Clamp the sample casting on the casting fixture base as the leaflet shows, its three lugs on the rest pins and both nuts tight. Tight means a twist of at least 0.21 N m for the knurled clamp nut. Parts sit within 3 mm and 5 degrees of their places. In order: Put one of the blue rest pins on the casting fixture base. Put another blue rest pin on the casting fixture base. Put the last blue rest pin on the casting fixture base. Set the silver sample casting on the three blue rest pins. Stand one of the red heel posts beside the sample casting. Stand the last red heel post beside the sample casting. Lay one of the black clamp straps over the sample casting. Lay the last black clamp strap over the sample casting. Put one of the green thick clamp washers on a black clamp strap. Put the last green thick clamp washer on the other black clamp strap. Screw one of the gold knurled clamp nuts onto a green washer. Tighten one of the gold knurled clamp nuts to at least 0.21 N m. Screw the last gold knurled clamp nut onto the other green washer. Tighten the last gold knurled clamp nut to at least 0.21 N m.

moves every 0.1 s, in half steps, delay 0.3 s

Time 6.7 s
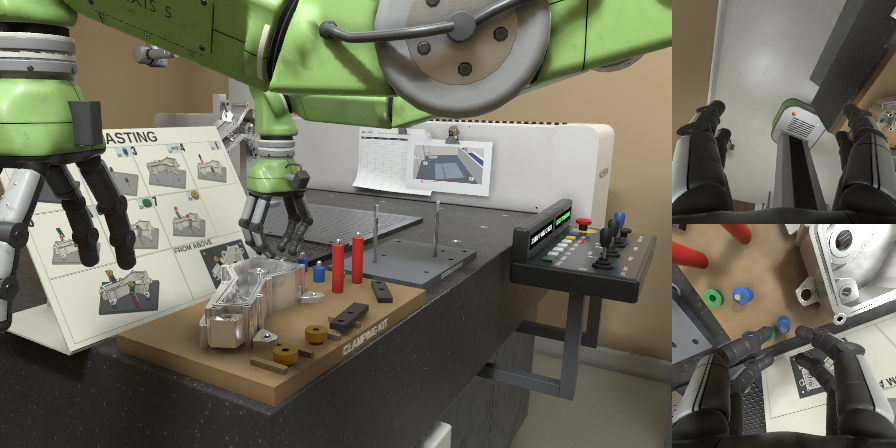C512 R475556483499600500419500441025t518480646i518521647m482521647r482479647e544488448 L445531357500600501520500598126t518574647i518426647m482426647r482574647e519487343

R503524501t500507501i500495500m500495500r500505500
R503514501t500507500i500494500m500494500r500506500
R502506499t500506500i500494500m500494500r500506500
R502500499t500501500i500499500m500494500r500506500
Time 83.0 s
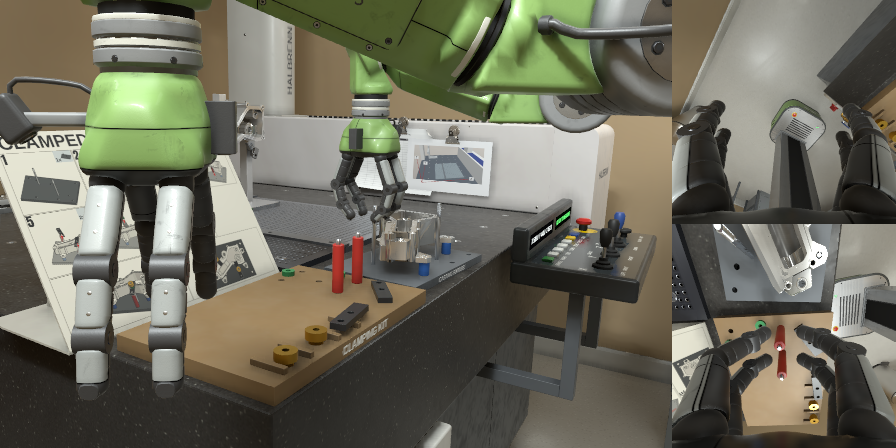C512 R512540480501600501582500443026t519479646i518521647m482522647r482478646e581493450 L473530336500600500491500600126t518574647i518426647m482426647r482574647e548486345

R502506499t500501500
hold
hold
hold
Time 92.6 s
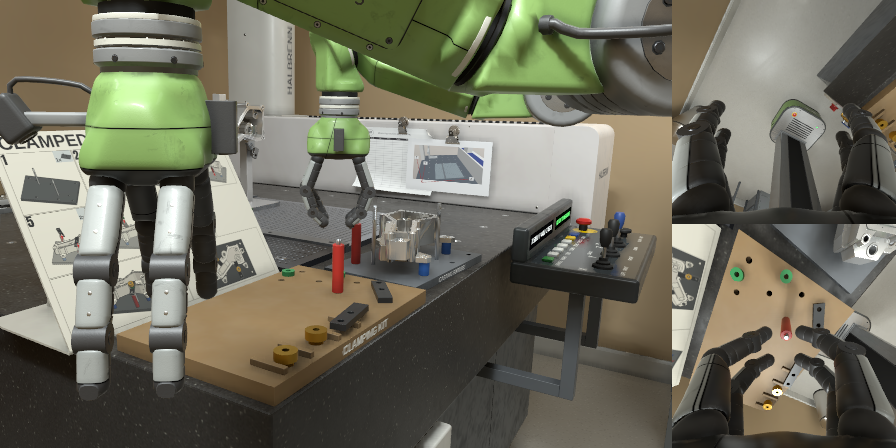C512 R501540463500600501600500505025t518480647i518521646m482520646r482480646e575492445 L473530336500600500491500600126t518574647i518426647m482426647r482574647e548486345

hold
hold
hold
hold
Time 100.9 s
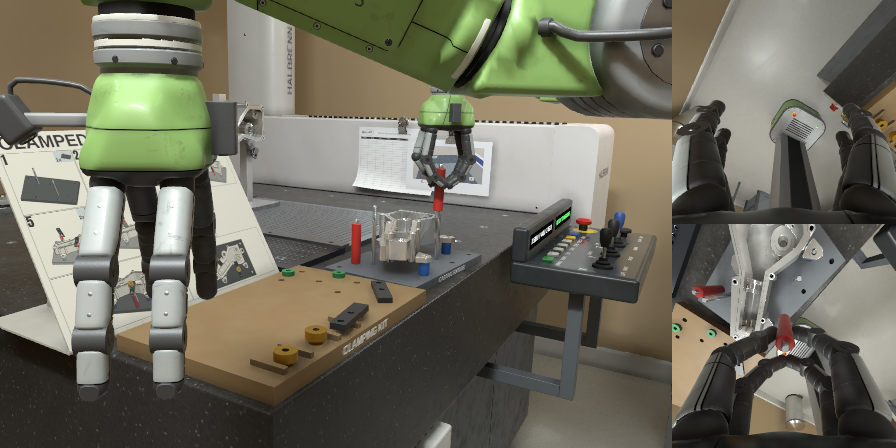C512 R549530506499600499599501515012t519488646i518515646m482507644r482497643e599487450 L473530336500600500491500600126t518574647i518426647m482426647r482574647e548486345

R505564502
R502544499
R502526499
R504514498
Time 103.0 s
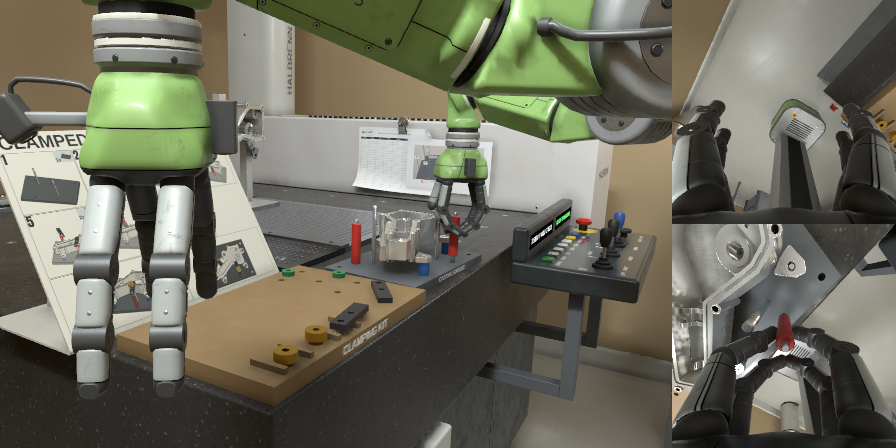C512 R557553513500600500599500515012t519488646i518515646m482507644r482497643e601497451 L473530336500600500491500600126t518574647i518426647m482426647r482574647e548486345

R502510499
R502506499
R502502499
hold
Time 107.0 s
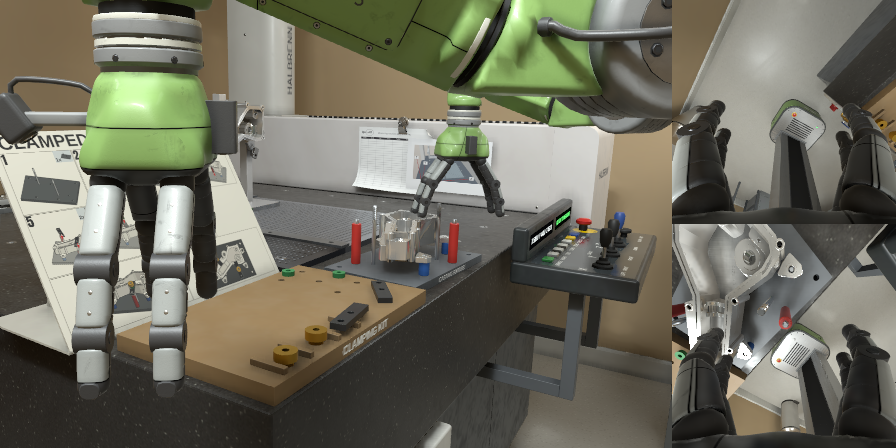C512 R556543513500600500599500515126t519425646i518574647m482573647r482427647e601493451 L473530336500600500491500600126t518574647i518426647m482426647r482574647e548486345

R474502474t500508499i500489499m500490499r500511499
R466504467500502500500t500505499i500490499m500490499r500511499
R460504463t500505500i500489500m500489500r500512500
R456504458500502500500t500505500i500488500m500488500r500513499
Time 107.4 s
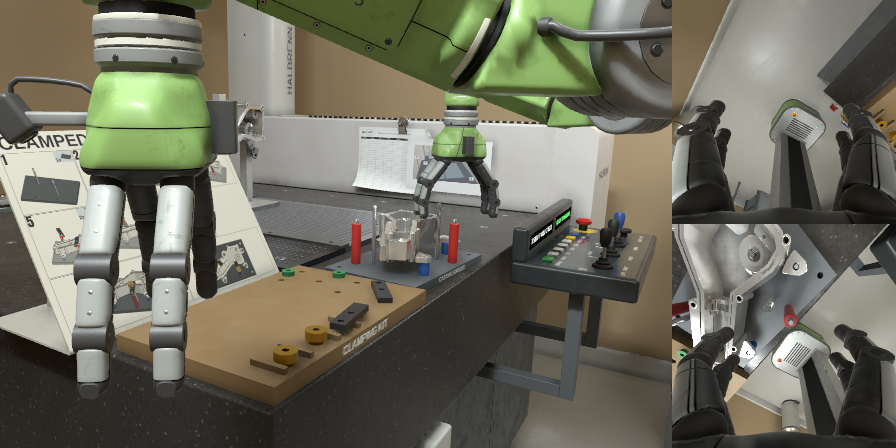C512 R554543511500600500599500515109t519438647i518563647m482563647r482438647e600493450 L473530337500600500491500600126t518574647i518426647m482426647r482574647e548486345

R455502456500504500500t500507500i500487496m500487497r500513495
R457504456t500508500i500488492m500488493r500513490
R458504455499504503500t500509500i500487486m500487487r500513486
R458504453t500509497i500489488m500488487r500511489
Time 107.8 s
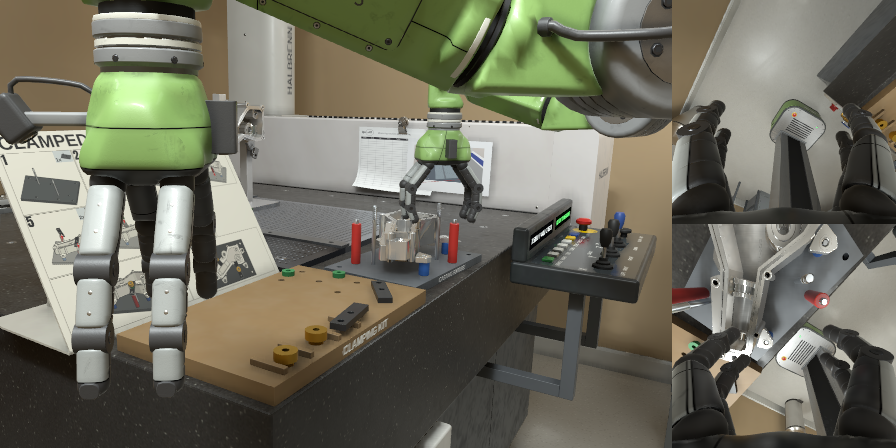C512 R545544503500600500599500514089t519445647i518550647m482550647r482451646e599494449 L473530336500600500491500600126t518574647i518426647m482426647r482574647e548486345

R459504452498502501500t500509493i500490492m500490491r500510494
R461504451500502500500t500509490i500492497m500491496r500502498
R464504448500504500500t500512487i500497499m500498499r500504499
R468504446t500511491i500496500m500496500r500503500
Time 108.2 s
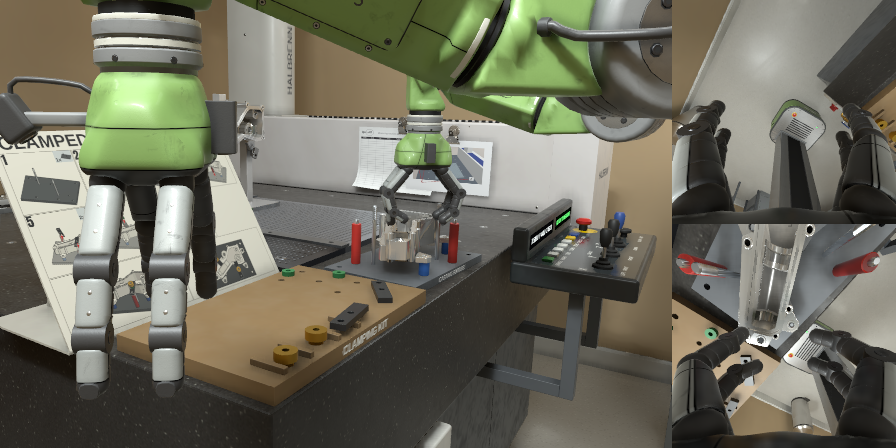C512 R535545493500600500599500511061t519455646i518532634m482533635r482469633e596496448 L473530336500600500491500600126t518574647i518426647m482426647r482574647e548486345

R470504446499502503500t500509495i500498500
R472506445499504503500t500506498r500502500
R474510446t500496502i500496498m500496498r500504498
R477522451t500501500i500499500m500500499r500501500
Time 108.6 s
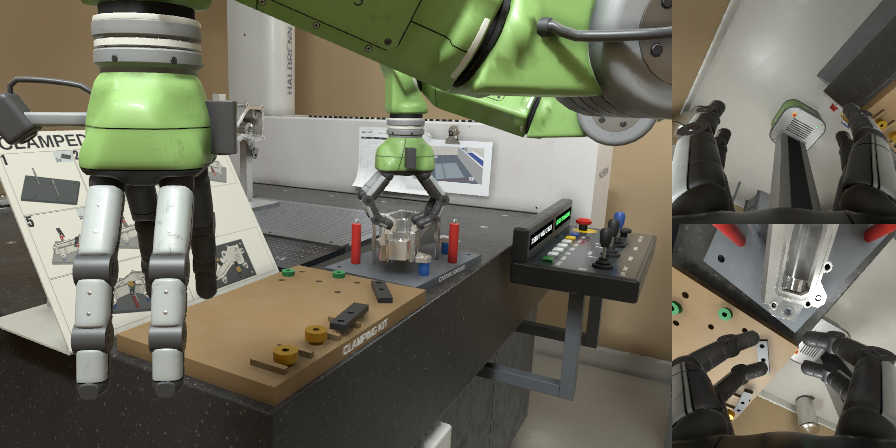C512 R527546481501600501600499509040t519470632i518526631m482526631r482474631e594497446 L473530336500600500491500600126t518574647i518426647m482426647r482574647e548486345

R481532460498502501500t500502499
R488538473m500501501
R494538485i500501500r500499500
R499532494t500501500
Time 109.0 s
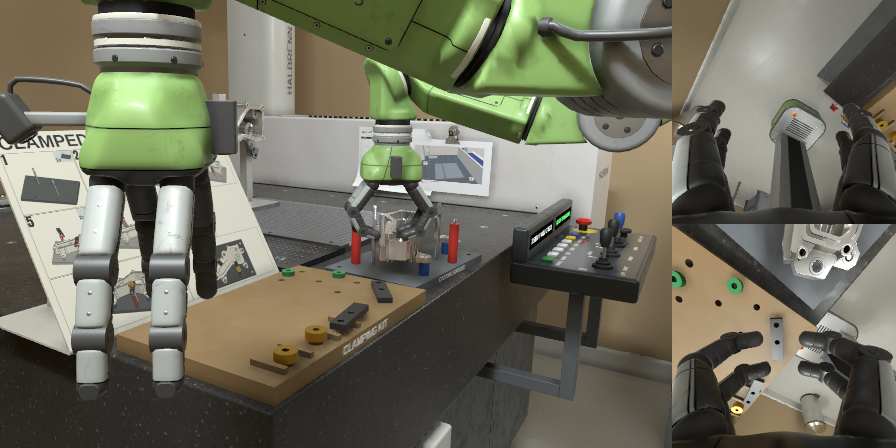C512 R520549469500600501600500507035t519471632i518522630m482523630r482477630e592499444 L473530336500600500491500600126t518574647i518426647m482426647r482574647e548486345

R502526499
R502520499
R504514498
R503508501
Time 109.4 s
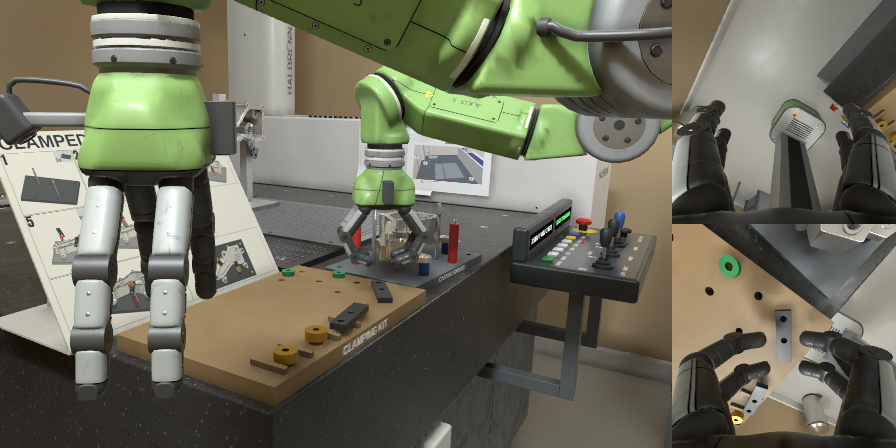C512 R518558465501600500600499506032t519475630i518524631m482524631r482476631e591502443 L473530336500600500491500600126t518574647i518426647m482426647r482574647e548486345

R503506501
hold
hold
R503500501
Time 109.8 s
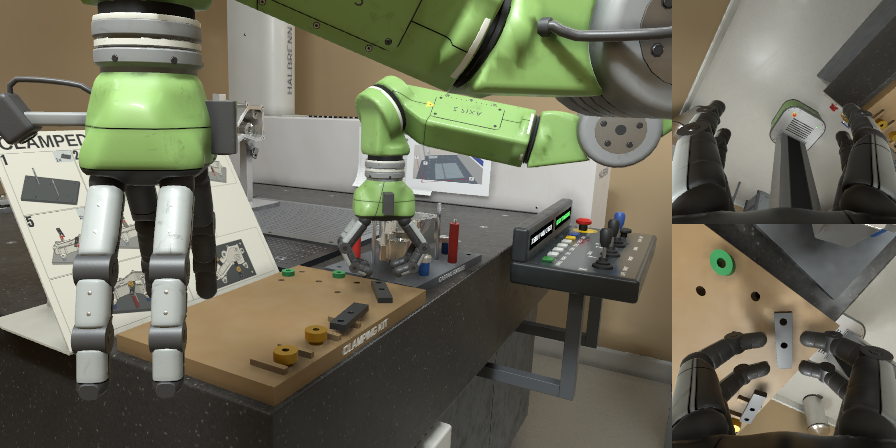C512 R518561465500600500600500506032t519476630i518524630m482524631r482476631e592503443 L473530336500600500491500600126t518574647i518426647m482426647r482574647e548486345

hold
hold
R502498499
hold
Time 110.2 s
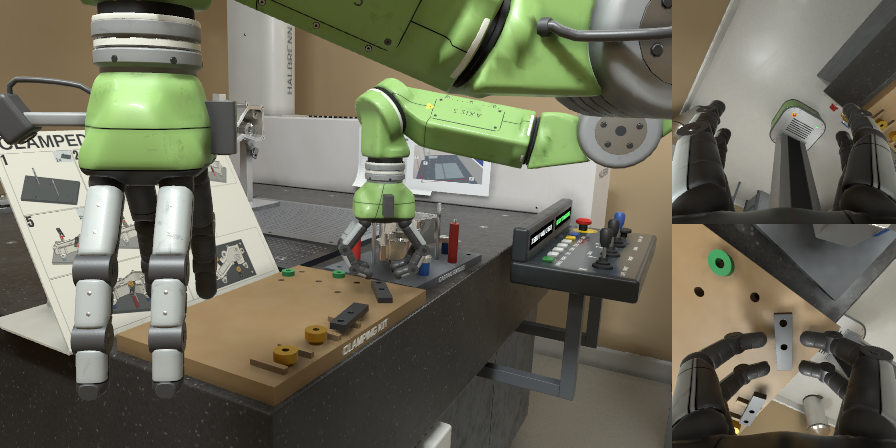C512 R518562465500600500600500506032t519476630i518524630m482524631r482476631e592504443 L473530336500600500491500600126t518574647i518426647m482426647r482574647e548486345

hold
R502508499
R502518499
R502526499
R501530502
R501524502
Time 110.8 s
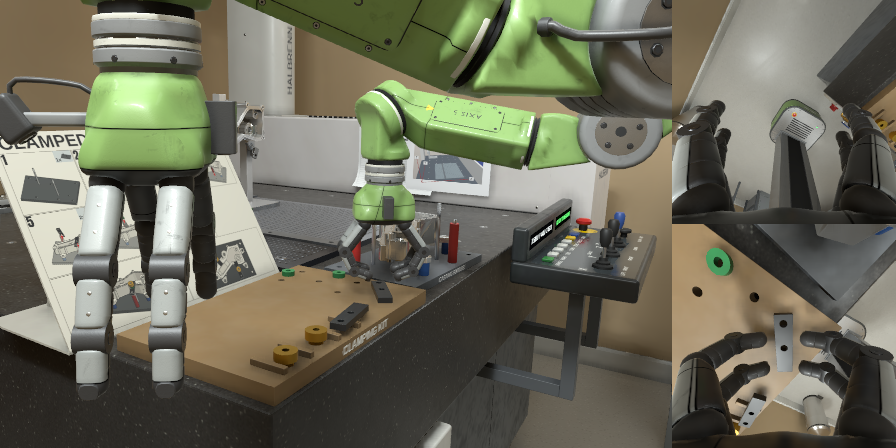C512 R518563465500600500600500507032t519476630i518524630m482524631r482476631e592504443 L473530336500600500491500600126t518574647i518426647m482426647r482574647e548486345

R502514499t500503500i500497500m500497500r500503500
R504506498t500505500i500495500m500495500r500505500
R504504498m500495500
Rt500503500i500495500m500495500r500505500
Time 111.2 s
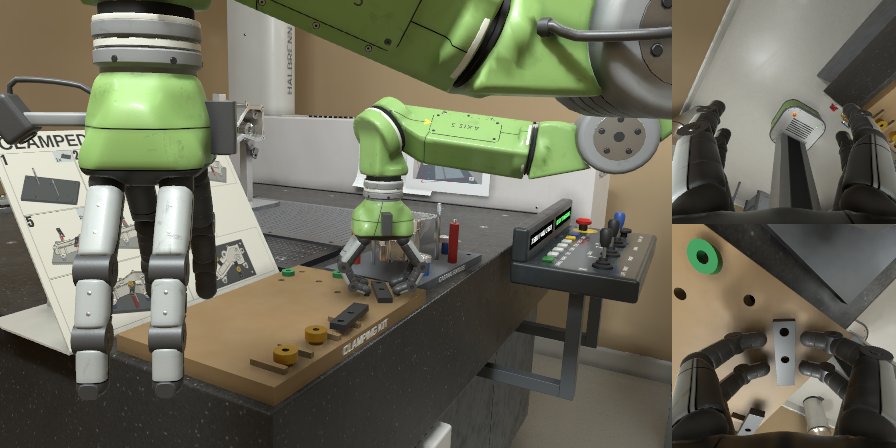C512 R518569465500600500600500506032t519476630i518524630m482524631r482476631e592505443 L473530336500600500491500600126t518574647i518426647m482426647r482574647e548486345

R503502501t500502500i500495500m500495500r500505500
Rt500502500m500495500
Rt500503500i500501500m500501500r500499500
Rt500501499i500496498m500495498r500505498
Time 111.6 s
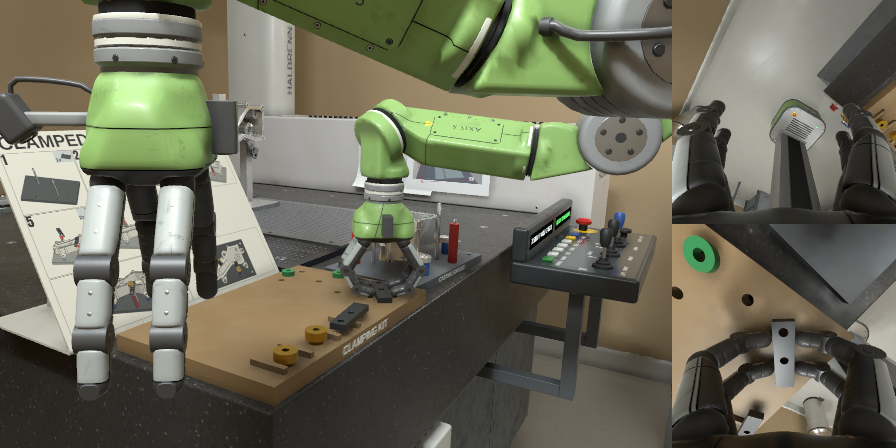C512 R518569465500600500600500507022t519481630i518518630m482518630r482482630e592506443 L473530336500600500491500600126t518574647i518426647m482426647r482574647e548486345

Rt500505497i500490495m500490495r500510495
Rt500507495i500485492m500485492r500515492
Rt500507496i500487493m500486493r500514493
hold
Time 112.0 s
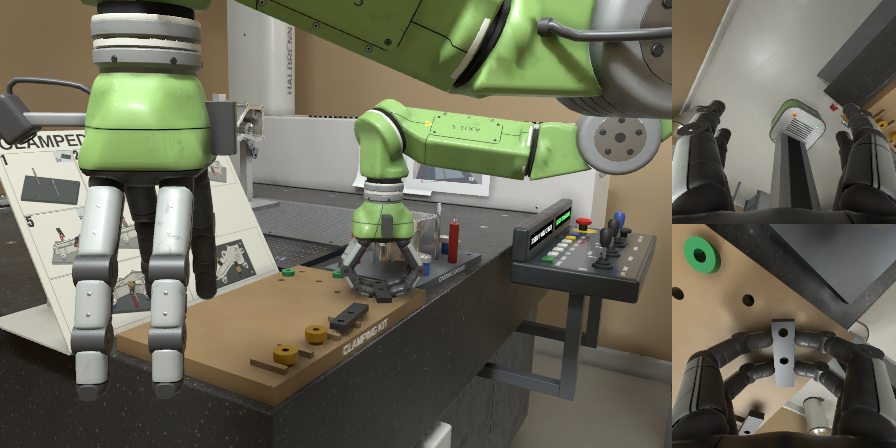C512 R518569465500600500600500507018t519482630i518517630m482517630r482483630e592506443 L473530336500600500491500600126t518574647i518426647m482426647r482574647e547486345

R502494499i500488494
R502486499
R503462501
R504440505
R511424515500510500500
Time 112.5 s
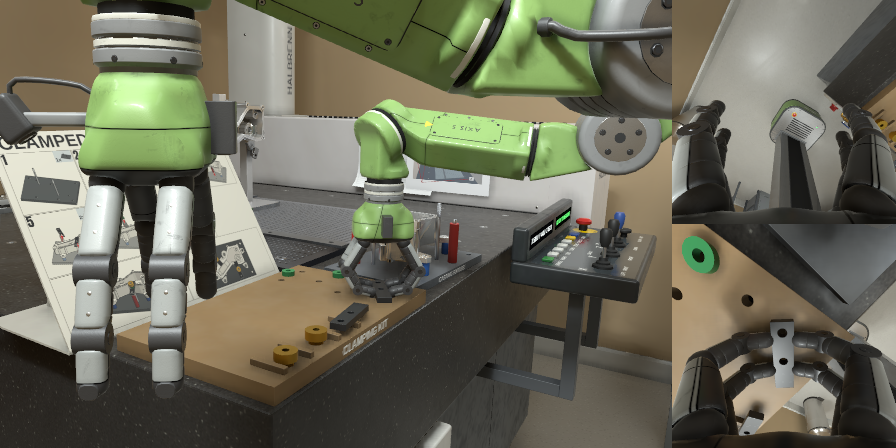C512 R518569465500600500600500506017t519483629i518516629m482516630r482483630e592505443 L473530336500600500491500600126t518574647i518426647m482426647r482574647e548486345

R519420529500526500500
R531436550500548500500
R540458567499570498500
R542474571499582498500
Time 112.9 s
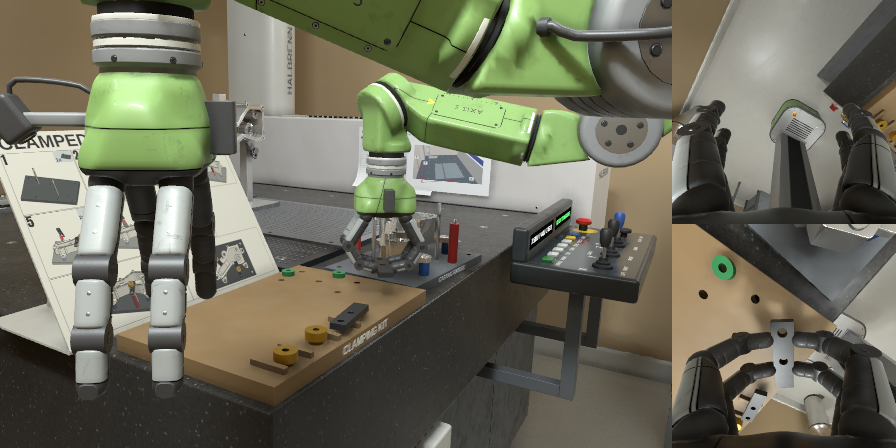C512 R519558467500600500600500503017t519483629i518516629m482516630r482483630e592503443 L473530336500600500491500600126t518574647i518426647m482426647r482574647e548486345

R540482567500586500500
R540484567500586500500
R540484567501586497500
R542484567501586497500
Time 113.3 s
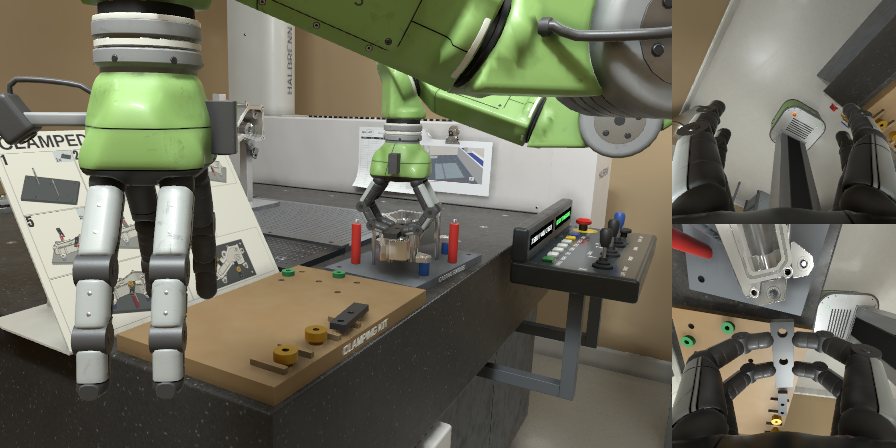C512 R527547481499600500587500450017t519483629i518516629m482516630r482483630e595501446 L473530336500600500491500600126t518574647i518426647m482426647r482574647e548486345

R543484569500586500500
R540484567500584500500
R540484566500584500500
R541484565502584499500
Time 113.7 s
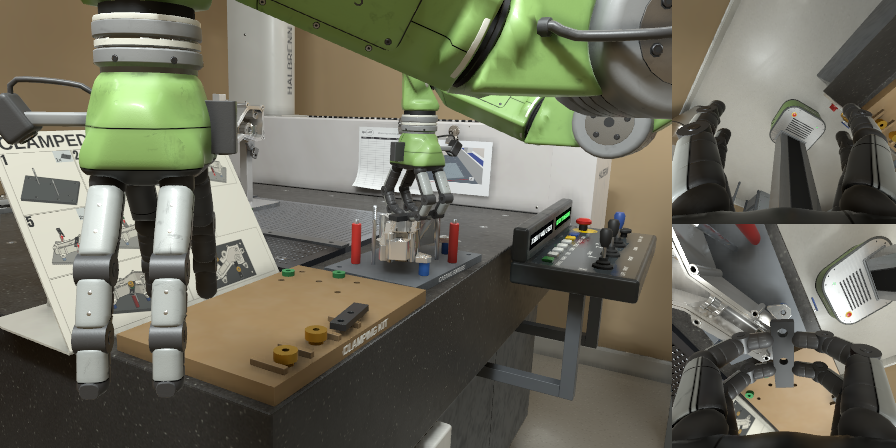C512 R535545494500600500545500411017t519483629i518516629m482516630r482483630e595501449 L473530336500600500491500600126t518574647i518426647m482426647r482574647e548486345

R541486565502580499500
R537488560500568500500
R531494552500552500500
R522502536500532500500
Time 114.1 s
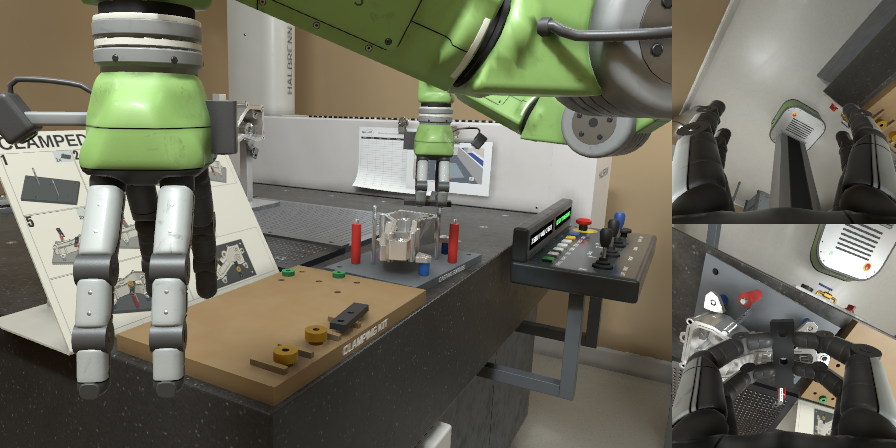C512 R545541511499600500474500404017t519483629i518516629m482516630r482483630e594501457 L473530337500600500491500600126t518574647i518426647m482426647r482574647e548486345

R515506520502516499500
R508504508502506499500
R502502499
R501500497
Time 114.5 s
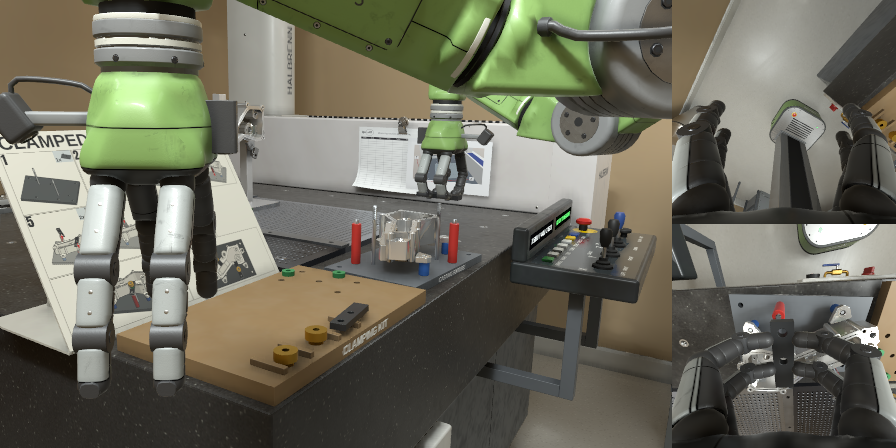C512 R550541521499600500442499418017t519483629i518516629m482516630r482483630e594502461 L473530337500600500491500600126t518574647i518426647m482426647r482574647e548486345

hold
hold
hold
hold
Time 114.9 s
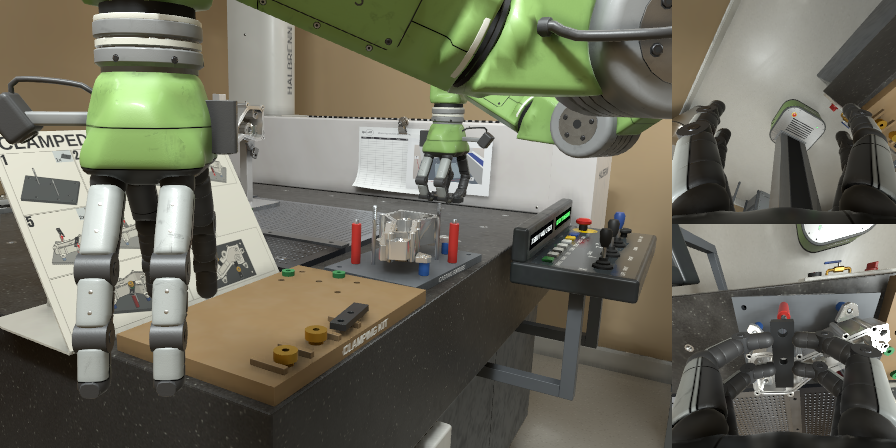C512 R551542522499600500441500419017t519483629i518516629m482516630r482483630e594502461 L473530337500600500491500600126t518574647i518426647m482426647r482574647e548486345

R501498497
hold
hold
hold
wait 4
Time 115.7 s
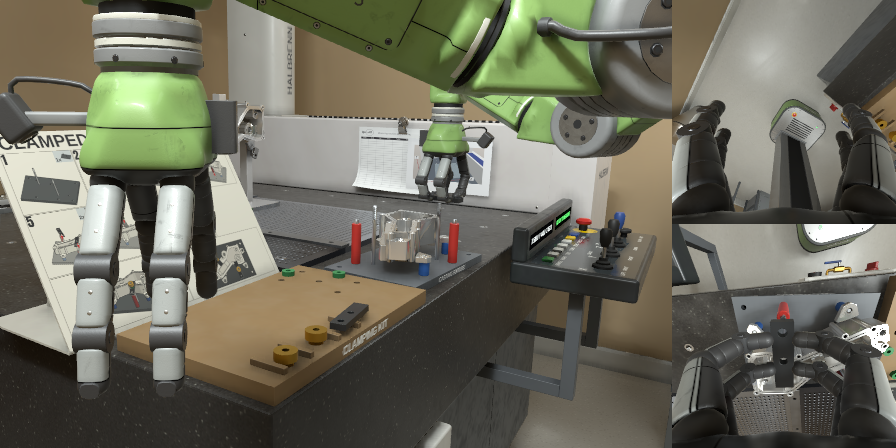C512 R551542522499600500441500419017t519483629i518516629m482516630r482483630e594502461 L473530337500600500491500600126t518574647i518426647m482426647r482574647e548486345

R503502497499500498500
R503506497
R501508497
R502508499
R502508499
R502510499
R502510499
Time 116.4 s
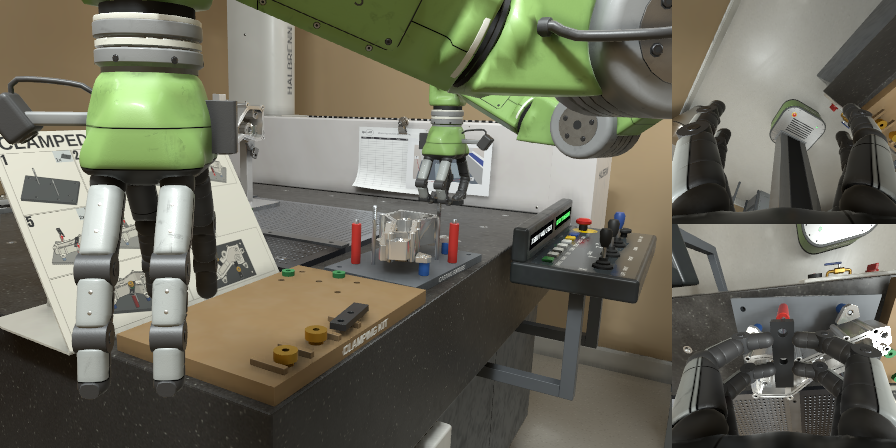C512 R551543521500600500441500419017t519483629i518516629m482516630r482483630e594503461 L473530337500600500491500600126t518574647i518426647m482426647r482574647e548486345

R502508499
R502508499
R502508499
R502508499
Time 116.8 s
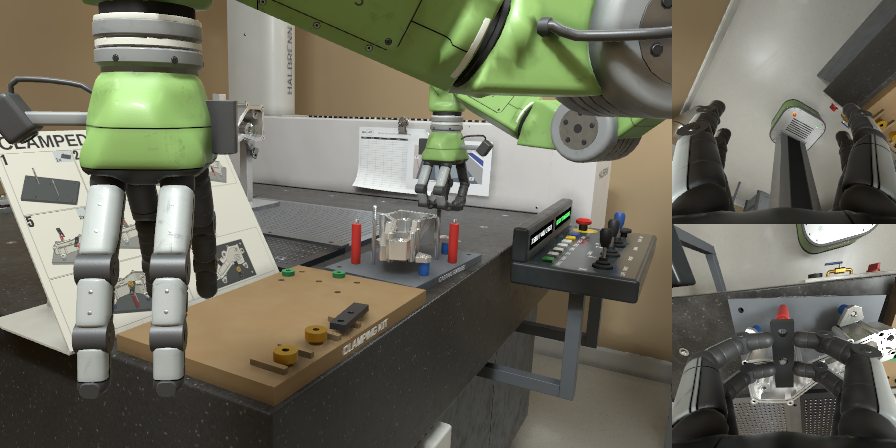C512 R551546521500600500441500419017t519483629i518516629m482516630r482483630e594504461 L473530337500600500491500600126t518574647i518426647m482426647r482574647e548486345

R502508499
R503510497
R503510497
R502508499
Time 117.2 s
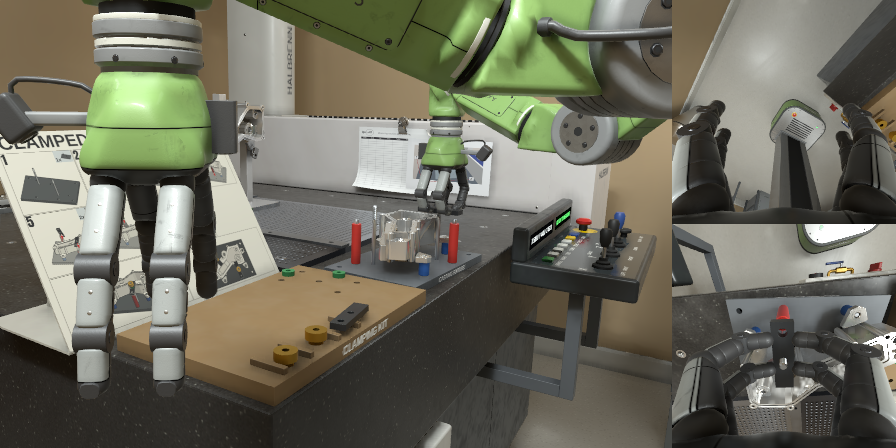C512 R551548521500600500441500419017t519483629i518516629m482516630r482483630e594505461 L473530337500600500491500600126t518574647i518426647m482426647r482574647e548486345

R502510499
R502510499
R502506499
hold
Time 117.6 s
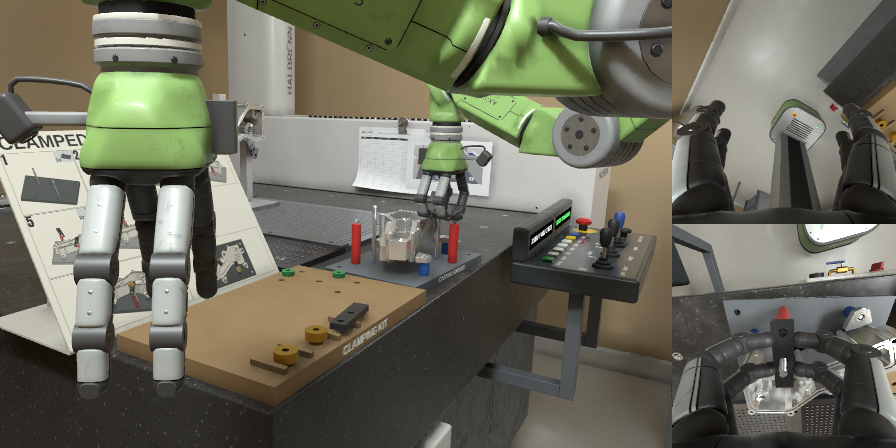C512 R551550521500600500441500419017t519483629i518516629m482516630r482483630e594506460 L473530337500600500491500600126t518574647i518426647m482426647r482574647e548486345

hold
Rt500503499i500494498m500493497r500508497
Rt500501500i500499500m500499500r500501500
Rt500499500i500501500m500501500r500499500
Rt500498500i500502500m500501500r500498500
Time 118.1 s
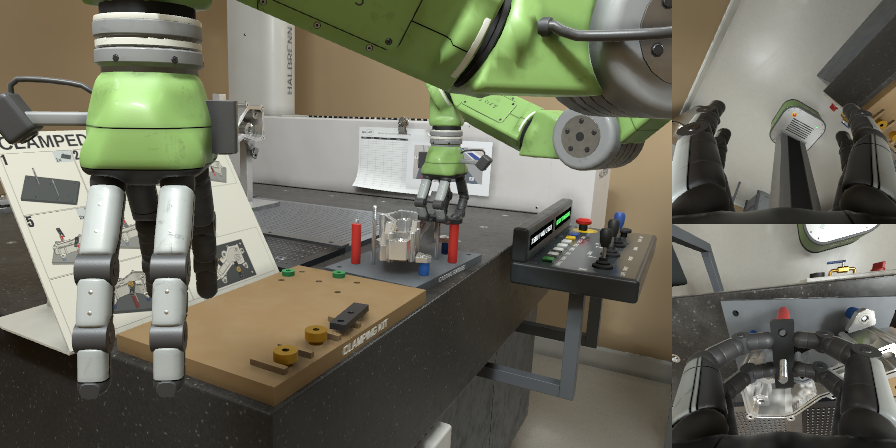C512 R551552521500600500441500419018t519482630i518516630m482517630r482482630e594506460 L473530337500600500491500600126t518574647i518426647m482426647r482574647e548486345

Rt500498500i500502500m500502500r500498500
Rt500497500i500503500m500503500r500498500
R502498499t500495500i500505500m500506500r500495500
Rt500496500i500505500r500496500
hold
R502490499t500500501
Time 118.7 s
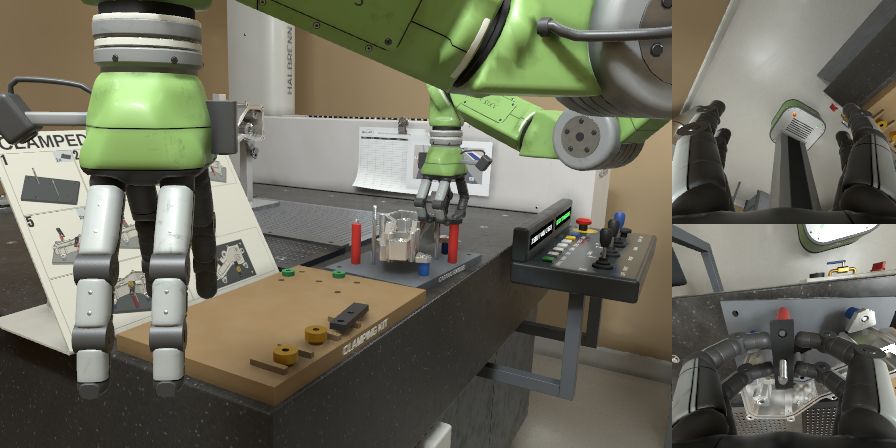C512 R551552521500600500441500419024t519479630i518519630m482519630r482480630e594506460 L473530337500600500491500600126t518574647i518426647m482426647r482574647e548486345

R501476497i500501501
R494460487500496500500
R482448469500488500500
R467456449500476500500
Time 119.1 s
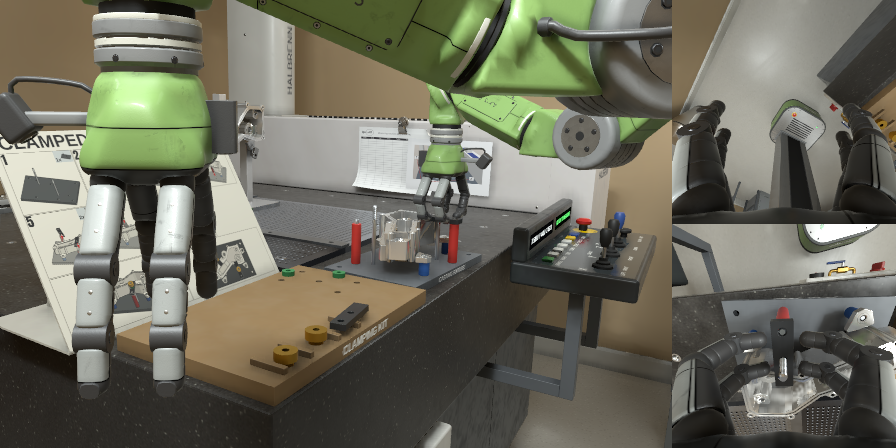C512 R551551521500600500441500419032t519476630i518523630m482524630r482476630e594506460 L473530337500600500491500600126t518574647i518426647m482426647r482574647e548486345

R454484429500466500500
R446506417499456498500
R445514415497448499500
R445516415498444501500
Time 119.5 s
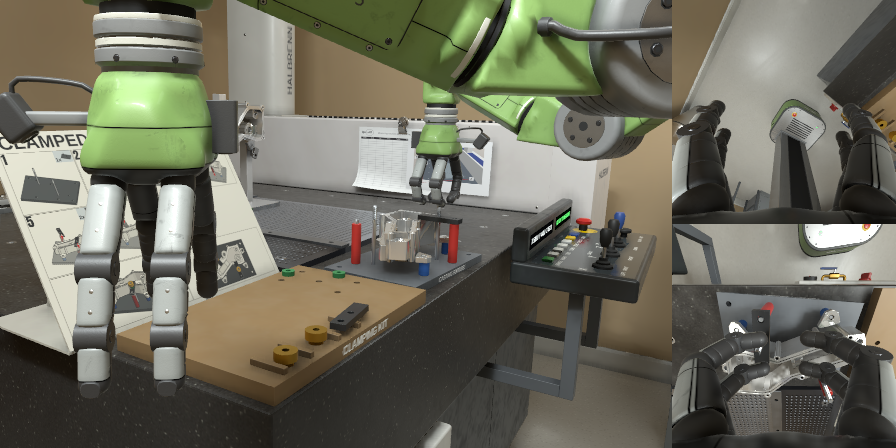C512 R545542513500600501453501412032t519476631i518524631m482524630r482476630e593503458 L473530337500600500491500600126t518574647i518426647m482426647r482574647e548486345

R448516416498442501500
R452516414498444501500
R453518412499444503500
R454516411499446503500
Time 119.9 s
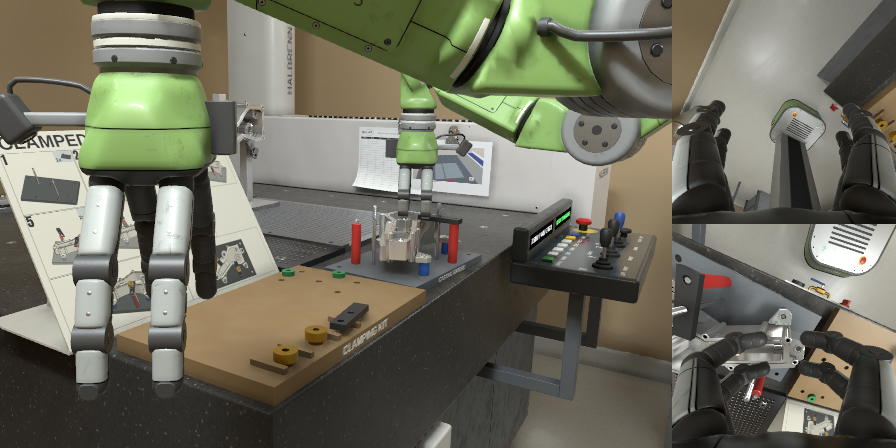C512 R533545494501600501491501400032t519476631i518524631m482524630r482476630e592504451 L473530336500600500491500600126t518574647i518426647m482426647r482574647e548486345

R456516410498446501500
R460516408498444501500
R462516408499444503500
R464516407498444501500
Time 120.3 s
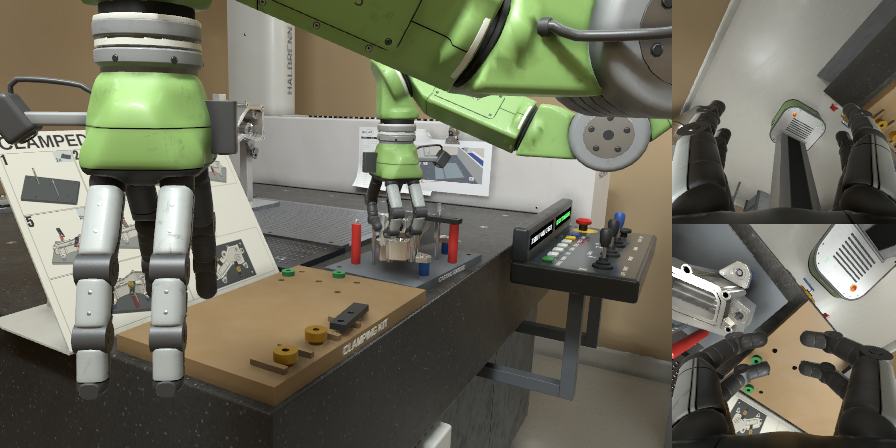C512 R522549474501600501533501405032t519476631i518524631m482524630r482476630e591505446 L473530336500600500491500600126t518574647i518426647m482426647r482574647e548486345

R465516406498444501500
R466514408499446503500
R469516409496452502500
R471516419496462502500
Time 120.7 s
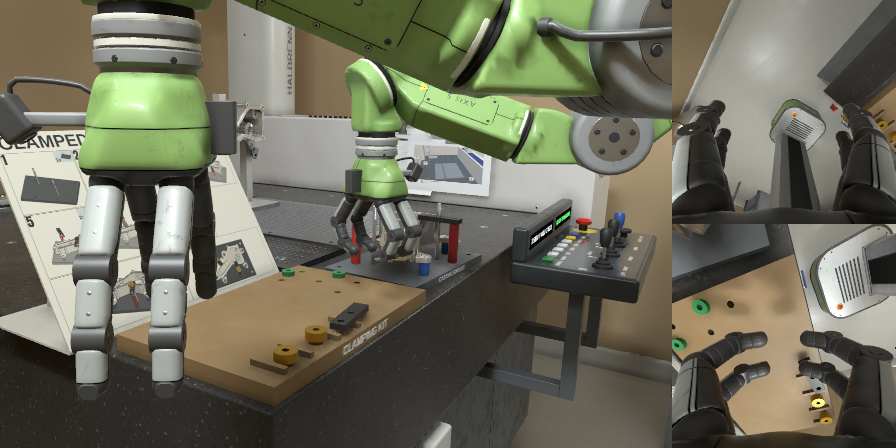C512 R512553451501600501573500432032t519476631i518524631m482524630r482476630e587505440 L473530336500600500491500600126t518574647i518426647m482426647r482574647e548486345

R478516435498474501500
R485516456499484503500
R492514477499490503500
R498510490
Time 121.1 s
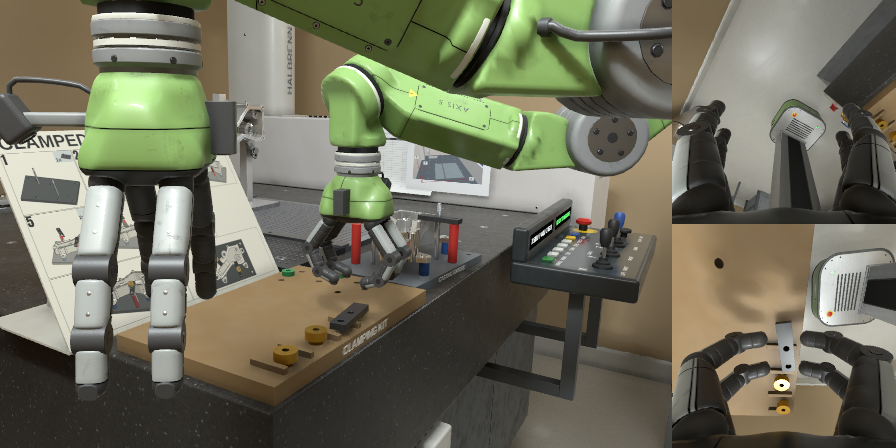C512 R506557435501600501589500455032t519476631i518524631m482524630r482476630e583505437 L473530336500600500491500600126t518574647i518426647m482426647r482574647e548486345

R501506497
hold
hold
hold
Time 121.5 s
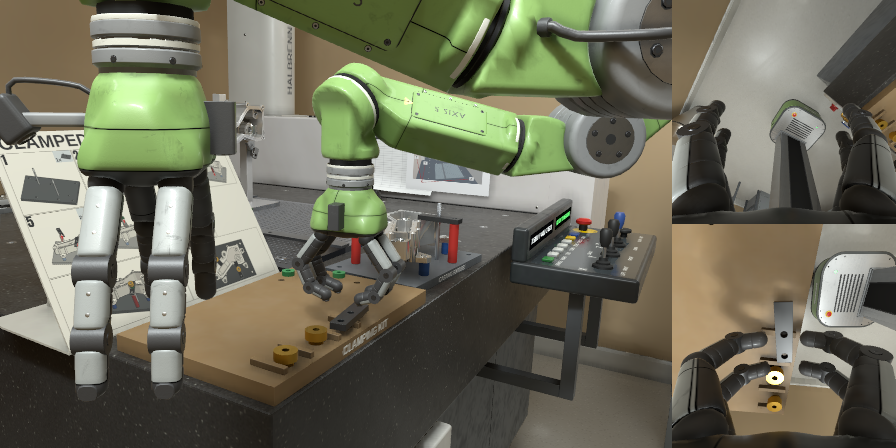C512 R505560429500600500592500461032t519476631i518524631m482524630r482476630e581506435 L473530336500600500491500600126t518574647i518426647m482426647r482574647e548486345

hold
hold
hold
R503500503
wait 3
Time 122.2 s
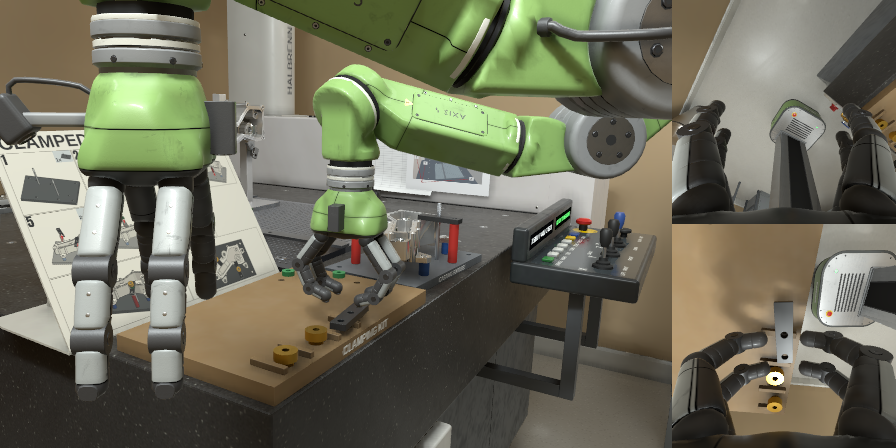C512 R504560430500600500592500461032t519476631i518524631m482524630r482476630e581506435 L473530336500600500491500600126t518574647i518426647m482426647r482574647e548486345

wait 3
R503506501
R504516500
R504524500
R503526501
R503522501
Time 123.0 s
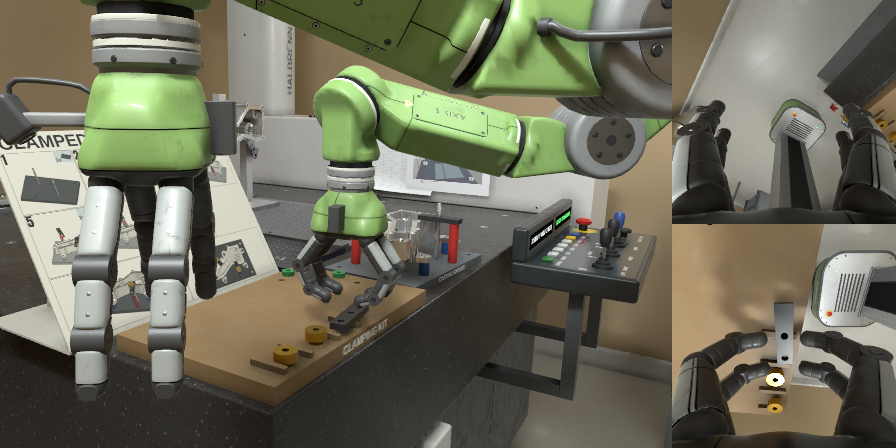C512 R505561430500600500592500461032t519476631i518524631m482524630r482476630e581506435 L473530336500600500491500600126t518574647i518426647m482426647r482574647e548486345

R501512502t500503500i500497500m500498501r500502501
R503506501t500505500i500495500m500496501r500505501
R503502501i500495500m500495500r500505500
Rt500503500i500495500m500495500r500506500
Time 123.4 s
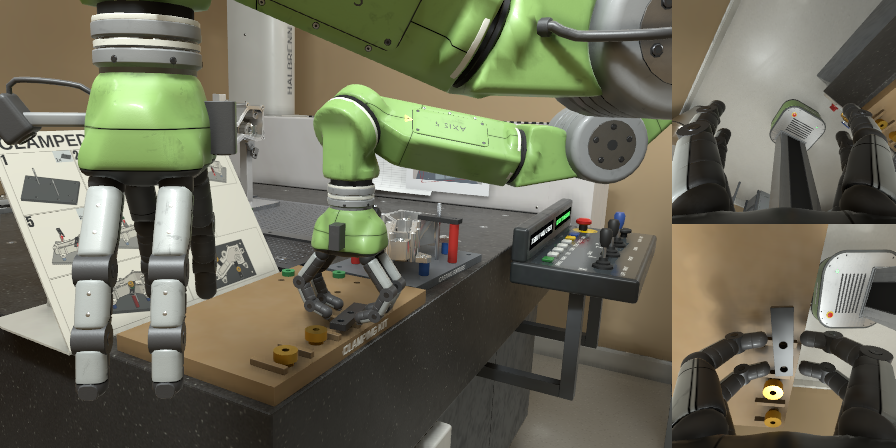C512 R505566430500600500592500461032t519476631i518524631m482524630r482476630e582508435 L473530336500600500491500600126t518574647i518426647m482426647r482574647e548486345

Rt500502500i500495500m500495500r500506500
Rt500502500i500495500m500495500r500505500
Rt500498499i500499499m500499499r500501499
Rt500502498i500494497m500494497r500506497
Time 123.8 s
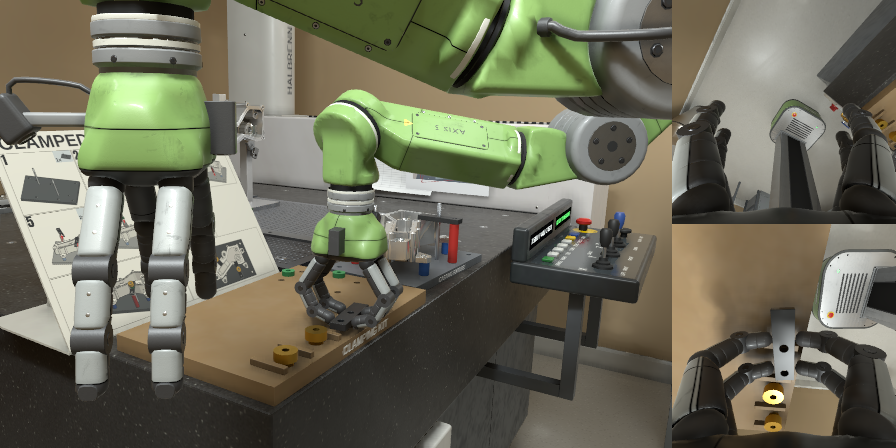C512 R505567430500600500592500461022t519481631i518519631m482519631r482481631e582508435 L473530336500600500491500600126t518574647i518426647m482426647r482574647e548486345

Rt500506496i500489493m500489493r500512493
Rt500509495i500486492m500485492r500515491
Rt500508496i500487493
hold
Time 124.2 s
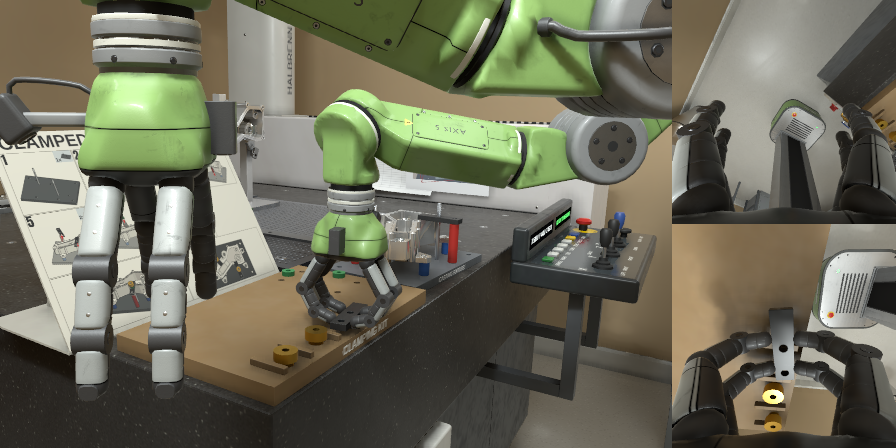C512 R505567430500600500592500461020t519481630i518517631m482518631r482483631e582508435 L473530336500600500491500600126t518574647i518426647m482426647r482574647e548486345

R503492501
R504484505500502500500
R507472525500510500500
R509462555500518500500
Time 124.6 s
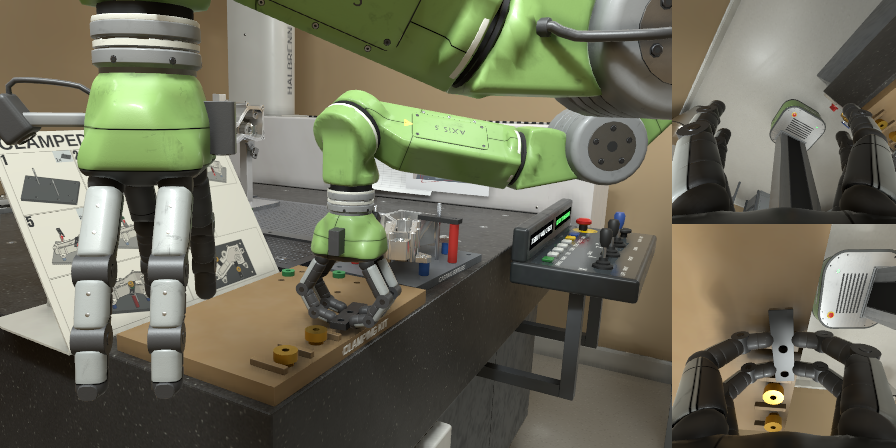C512 R505567430500600500592500461017t519483629i518516630m482516630r482484630e582508435 L473530336500600500491500600126t518574647i518426647m482426647r482574647e548486345

R513458579500530500500
R516460596500540500500
R516464602500548500500
R517464604500552500500
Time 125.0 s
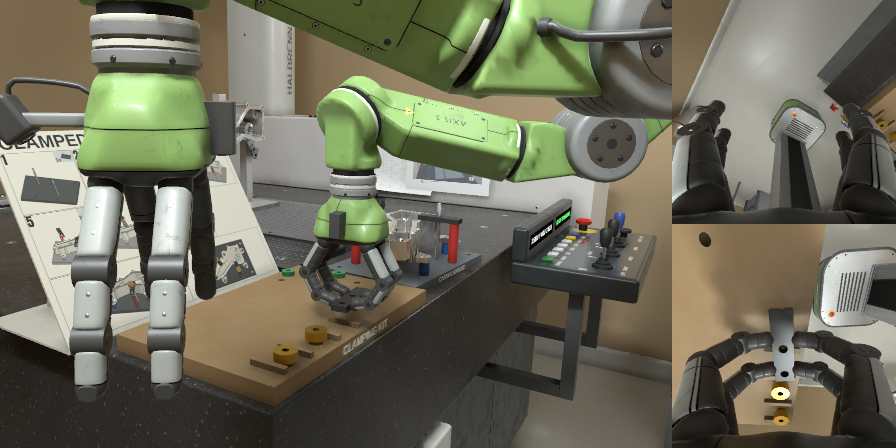C512 R506562436500600500589500454017t519483629i518516630m482516630r482484630e583507437 L473530336500600500491500600126t518574647i518426647m482426647r482574647e548486345

R517464604499552498500
R516464602501552497500
R516462602502552499500
R516464602502550499500
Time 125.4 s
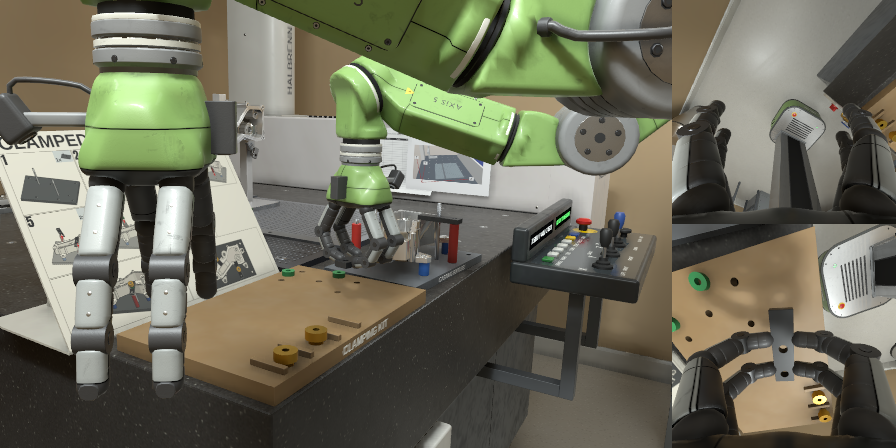C512 R509554457499600499568500427017t519483629i518516630m482516630r482484630e584505443 L473530336500600500491500600126t518574647i518426647m482426647r482574647e548486345

R516464602500552500500
R516462602500554500500
R517462604501550497500
R517468599501544497500
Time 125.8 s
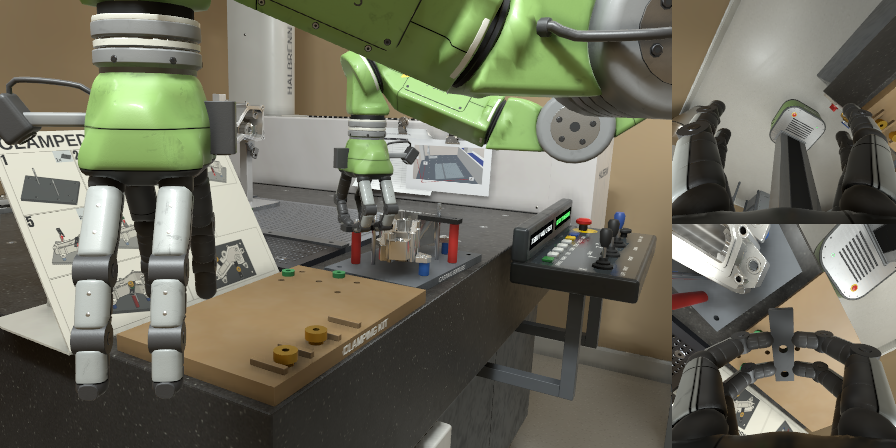C512 R512545483499600499530499405017t519483629i518516630m482516630r482484630e580501453 L473530336500600500491500600126t518574647i518426647m482426647r482574647e548486345

R515484585502534499500
R512500567503524501500
R508510538501514502500
R504514514500506500500
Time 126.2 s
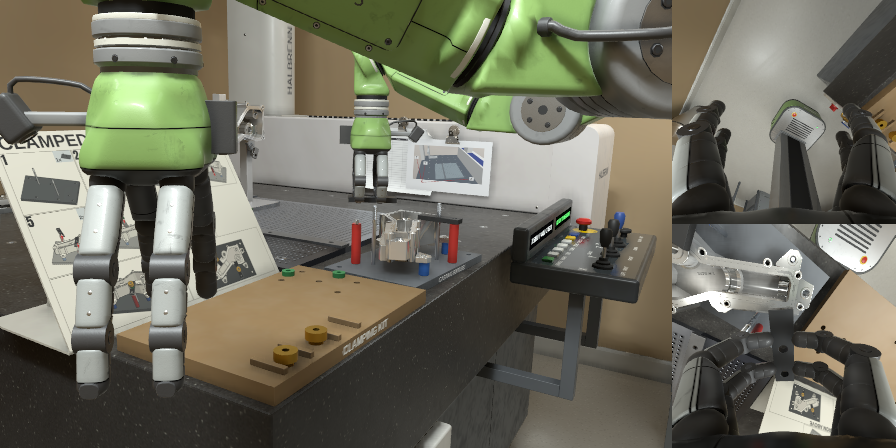C512 R515539503500600499497499400017t519483629i518516630m482516630r482484630e576497461 L473530336500600500491500600126t518574647i518426647m482426647r482574647e548486345

R502510504
R502506499
hold
hold
